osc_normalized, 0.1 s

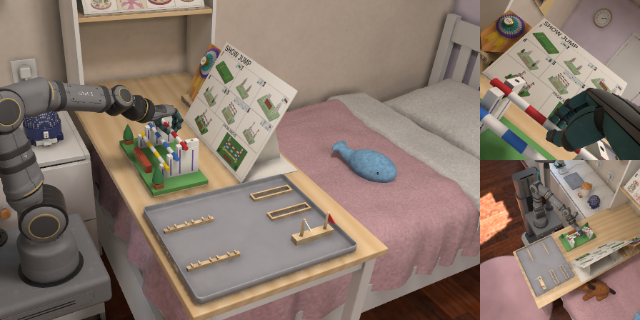R 447 189 115, 34 18 -92, 94 -3 34, 7, tips 12 29 104, 20 49 105, 5 49 106. Base. Camera -56 -993 796, 46 73 -52, 87 -49 7

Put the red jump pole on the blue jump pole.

[0.000, 0.000, -0.006, 0.000, 0.000, 0.000, 1.00, 0.000, 0.000, 0.000, 0.000, 0.000, 0.000, 0.000, 0.000, 0.000, 0.000, 0.000, 0.000]
